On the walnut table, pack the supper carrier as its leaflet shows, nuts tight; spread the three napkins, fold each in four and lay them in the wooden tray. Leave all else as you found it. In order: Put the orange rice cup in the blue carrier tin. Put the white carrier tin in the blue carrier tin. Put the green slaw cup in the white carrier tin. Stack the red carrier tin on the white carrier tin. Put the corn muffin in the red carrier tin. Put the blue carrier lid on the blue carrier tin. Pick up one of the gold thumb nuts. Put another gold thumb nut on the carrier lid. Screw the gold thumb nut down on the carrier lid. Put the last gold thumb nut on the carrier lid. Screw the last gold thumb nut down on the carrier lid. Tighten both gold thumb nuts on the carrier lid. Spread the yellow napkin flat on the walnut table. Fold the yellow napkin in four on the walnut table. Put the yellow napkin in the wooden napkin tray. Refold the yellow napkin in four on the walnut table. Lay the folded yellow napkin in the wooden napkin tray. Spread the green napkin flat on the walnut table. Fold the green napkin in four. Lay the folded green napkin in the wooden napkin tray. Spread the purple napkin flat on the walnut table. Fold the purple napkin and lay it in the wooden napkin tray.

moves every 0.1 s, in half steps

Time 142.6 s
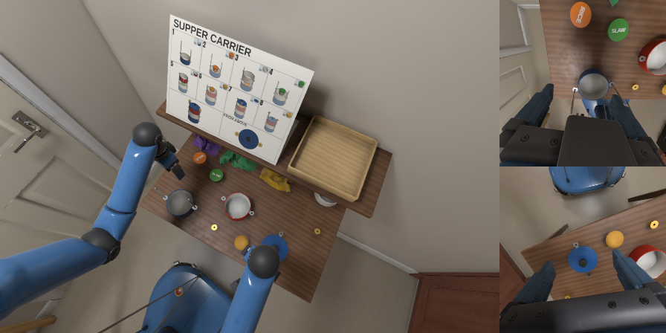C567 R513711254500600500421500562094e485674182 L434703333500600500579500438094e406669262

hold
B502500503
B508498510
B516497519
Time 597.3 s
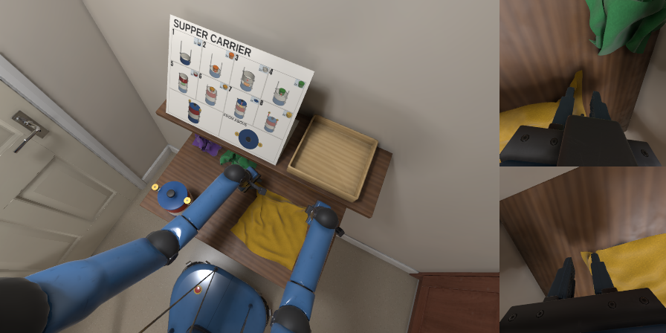C567 R571747306510594532453533418029e531678216 L512747336535591521566460563029e443677262

L500496500
R500498500
hold
hold
R498498495 L495500496499498502500
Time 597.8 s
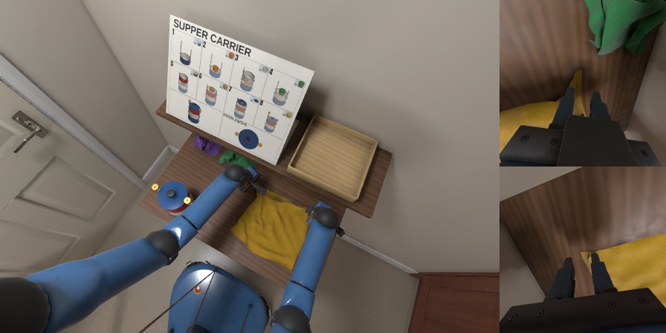C567 R572747306510594532453533418029e531678216 L512746336535591521566460563029e443677262

R497496488 L493498490
R493494477497500501500 L486496482496496503500
R489494466495498502500 L481494475496494505500
R486492454492498503500 L474490466495494506500
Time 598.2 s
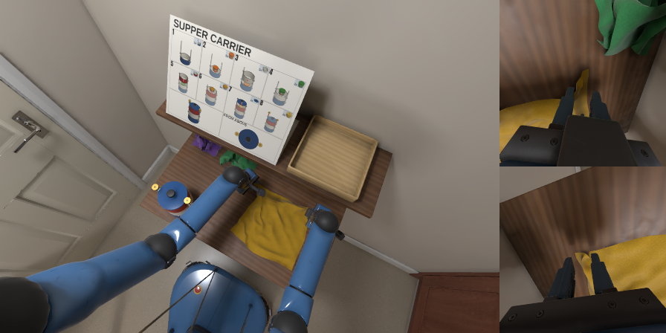C567 R570746301509595530453531417029e529680212 L510745333532592520565463566029e441679259

R483490446490498502500 L468490456491492509500
R483488441490498502500 L465488453489492508500
R483488441490498502500 L465490453489492508500
R481490442488498503500 L467492452491490509500
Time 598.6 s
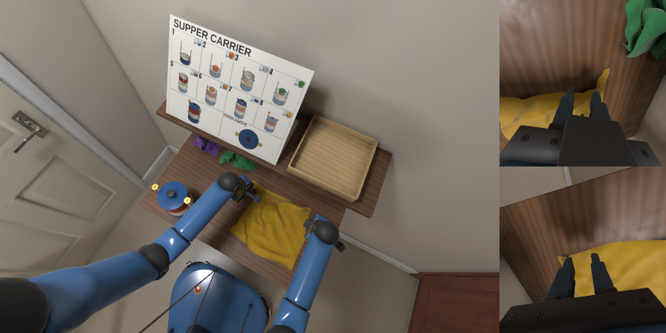C567 R567743288507597524454525415029e526683203 L502743323525595516563471572029e436682252

R478494443488496503504 L469492452491492509503
R475496444489496504500 L473494454490494511500
R473498445489498504506 L475496453490494511505
R470500446489500504500 L477498450492494512500
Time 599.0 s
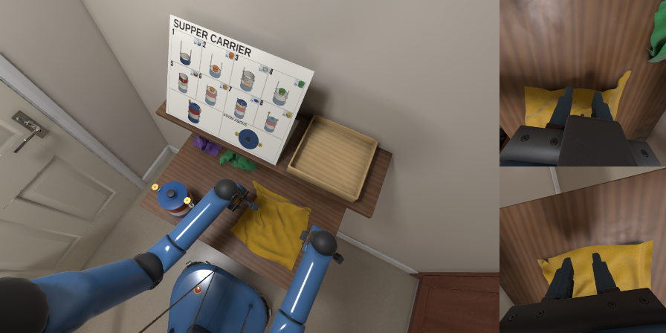C567 R562742277505598517455517412033e522685196 L497742314518598511561480577034e433684247

R469500448489498504500 L479500450492494512500
R469500448489498504500 L481500451492494512500
R470500446488498503504 L481500451490494511505
R472500447488498501500 L480500453490494511500
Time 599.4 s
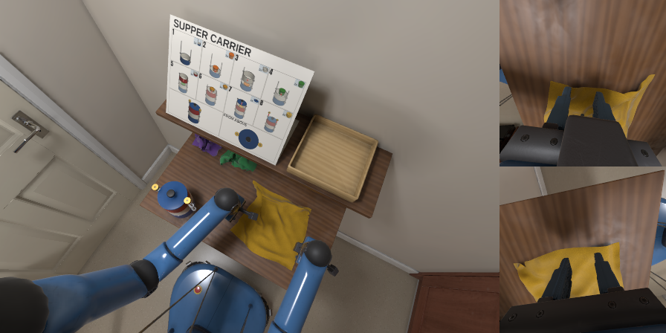C567 R555742264502600507456508410039e518686188 L492742301508600505558491581039e430685242

R472500452490498502500 L481500456493494510500
R476500458492498503500 L483500461494496508500
R480500467494500504500 L488500470495498506500
R486500478495500502500 L493500481496498505500
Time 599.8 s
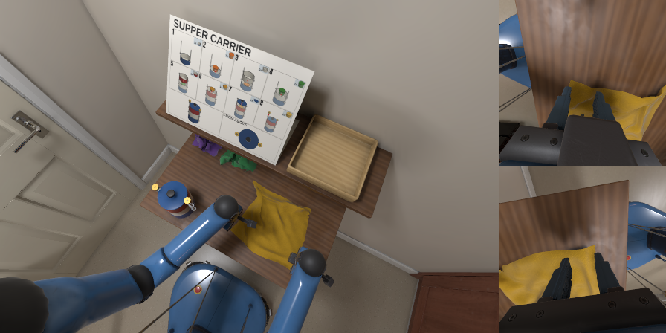C567 R549742255500600502457502410039e515687182 L488742293502600501556498583039e428686239

R493500488 L496500489
R498500495 L498500495
hold
hold
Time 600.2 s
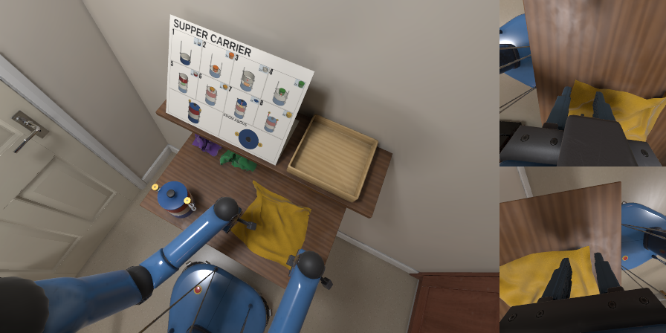C567 R548742253500600500457500410039e514687181 L487742291501600500555500583039e427686238

R497504501 L503504499500502500500
R497508501 L505510498500504500500
R498516504500502500500 L506516496500508500500
R497524505500502500497 L509524495500510500496
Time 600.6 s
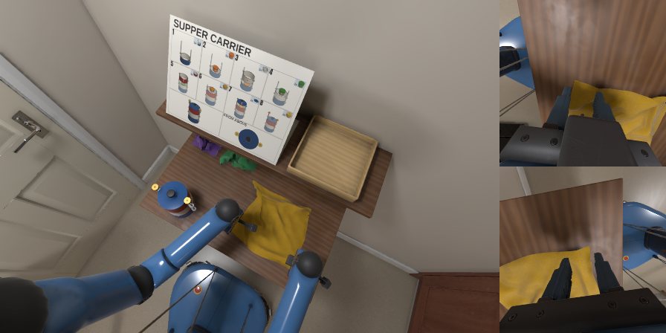C567 R548744253500600500457500410039e514687181 L488744291501600500558500581039e428686239

R497528507500502500500 L511528496500512500500
R497528507500504500500 L511528494500514500495
R497528505 L510528493500512500500
R498526504500502500500 L509526495500510500500
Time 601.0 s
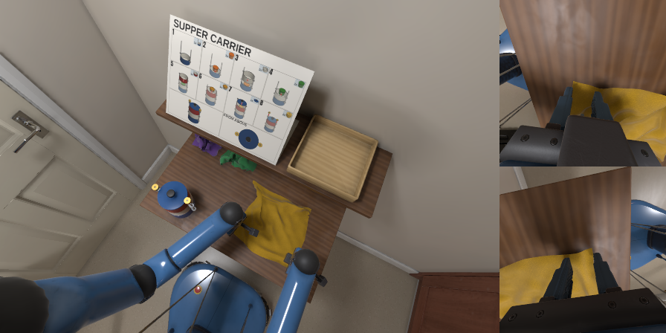C567 R547751255500600500455500411036e515687182 L491751289500600499566500575034e429686239

R499524502 L505522498
R499520502 L503520499
R498518499 L500518500
R500516500500500500497 L500516500
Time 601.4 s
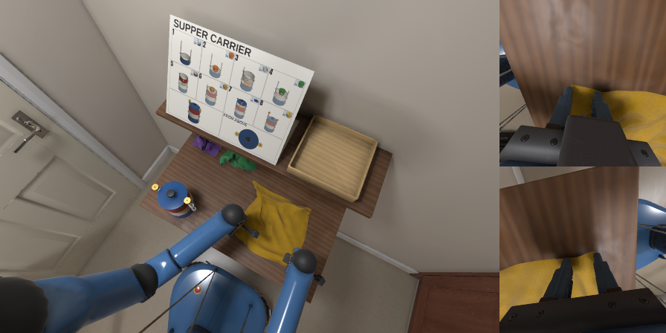C567 R547756255500600500454500411036e515687183 L491756289500600500567500574034e430685240

R500514500500500500497 L498512499
R500508500 L500508500
hold
hold
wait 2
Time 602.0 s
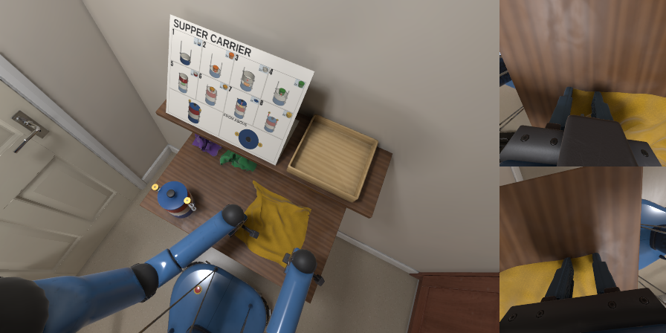C567 R547757255500600500454500411033e515687183 L491757289500600500567500574034e430685240

hold
R500500500 L500502500
L500504500
R500502500 L500506500
L500506500
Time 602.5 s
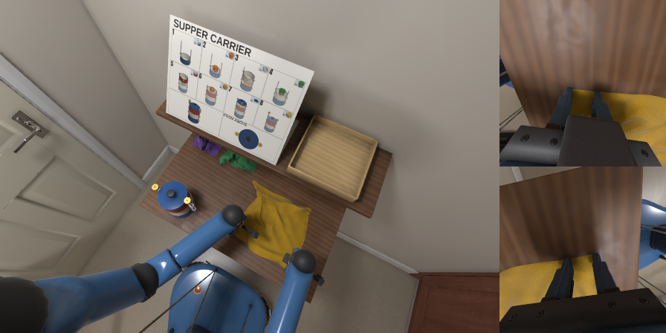C567 R547758255500600500454500411033e515687183 L491758289500600500567500574034e430685240

R500502500500500500497 L498508499500500500497
hold
hold
L500506500
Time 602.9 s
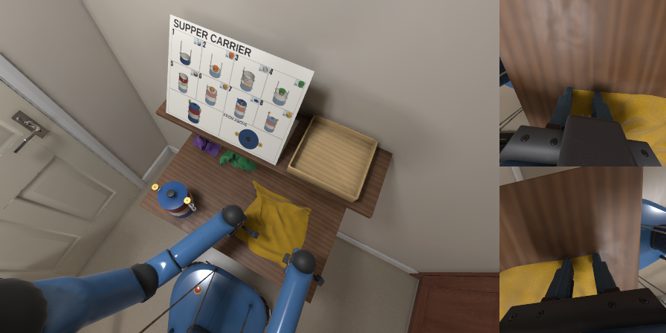C567 R547758255500600500454500411030e515687183 L491758289501600500567500574034e430685240

R500504500500500500497
L498506499500500500497
L498508499
hold
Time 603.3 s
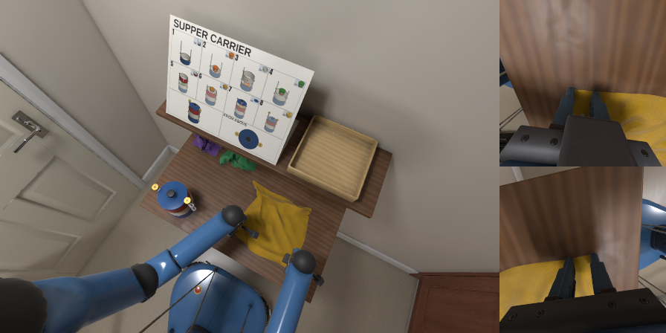C567 R547758255500600500454500411027e515687183 L492758289501600500567499574028e430685240

R500504500499500502497 L498506499500500500497
hold
R500502500500500500497 L500508500499502502497
R500504500
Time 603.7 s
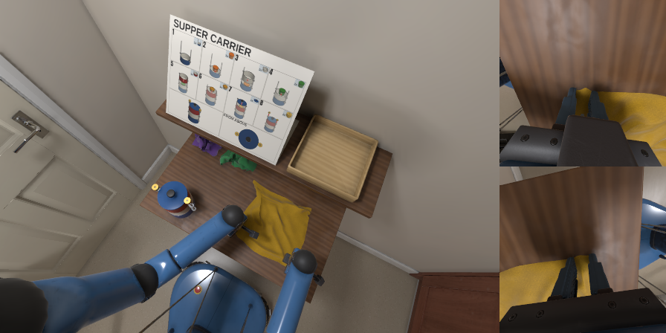C567 R547758255500600500454500411022e515687183 L491758289501600500567500574023e430685240

L498508499500500500500
L498506499
R500504500500500500497 L498508499498500499497
hold
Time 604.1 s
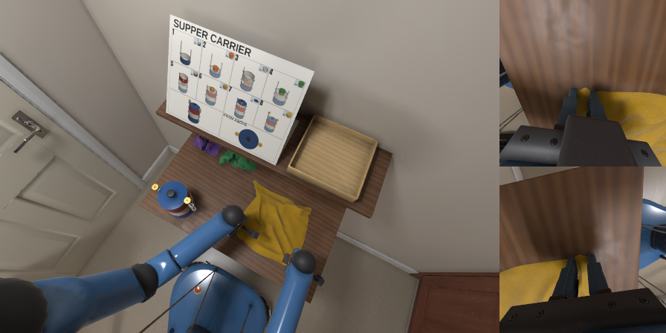C567 R547758255500600500454500411020e515687183 L491758289501600500568500574020e430685240

R500502500500500500497 L498508499500500500497
hold
R500504500 L498508499499500502497
hold
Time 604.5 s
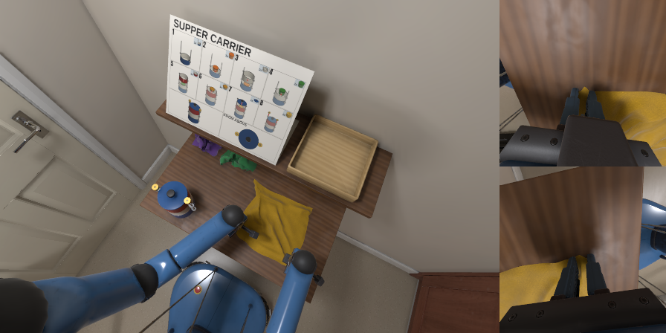C567 R547758255500600501454501411017e515687183 L491758289501600500568500574016e430685240

R500504500498500499497 L500508500500500500497
hold
R500504500499500502497 L498508499500500500497
hold
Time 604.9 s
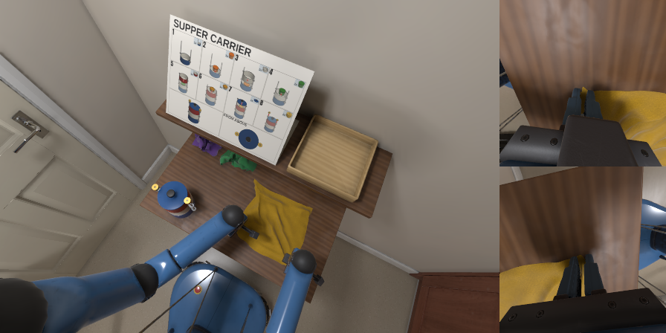C567 R547758255500600500454500411012e515687183 L492758289501600500568499574011e430685240

hold
hold
R502504501500500500497 L498508499497500501497
L498508499497500501507
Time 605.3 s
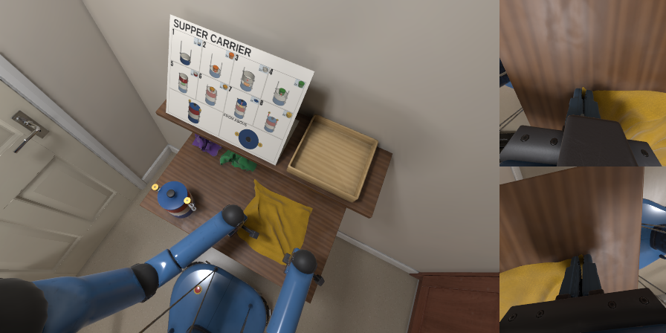C567 R547758255500600500454500411008e515687183 L492758289501600500568500574006e430685240

R500504500498500499497
hold
R500502500500500500506
L498508499500500500497
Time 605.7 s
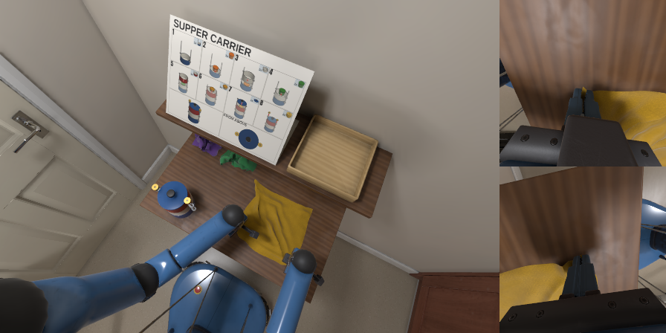C567 R547758255500600500454500411002e515687183 L492758289501600500568500574007e430685240

R502504501
hold
L498508499500500500505
R502500501 L502500501
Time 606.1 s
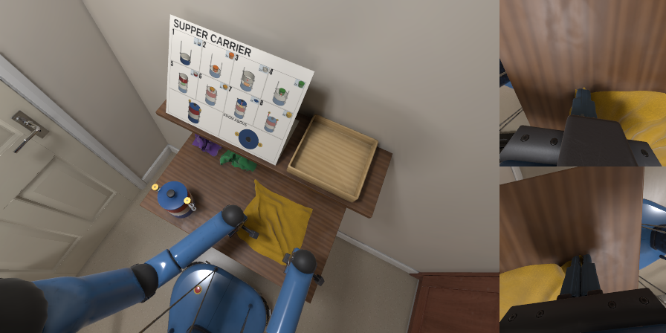C567 R547758255500600500454500411006e515687183 L492758289501600500568499574000e430685240

hold
hold
hold
hold
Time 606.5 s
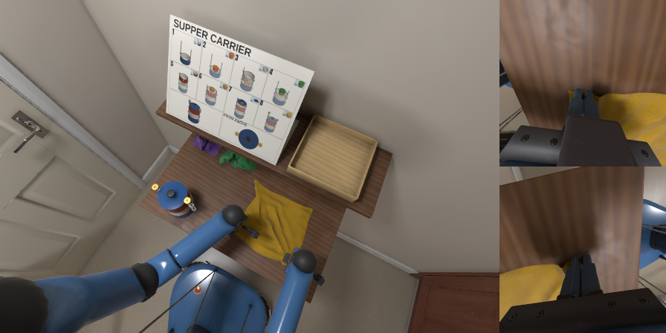C567 R547758255500600500454500411006e515687183 L492758290501600500568500574005e430685240

R500500500500500500497 L500494500
L500486500500500500507
L498488499
L496496498501498498521
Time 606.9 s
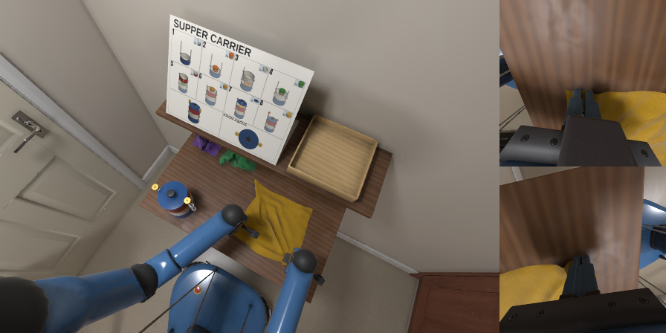C567 R547758255500600500454500411002e515687183 L492756289501600500568500574008e430686240

L498498499503498499500
L497498496503496499517
L497498496503496499500
L497498496504498497507
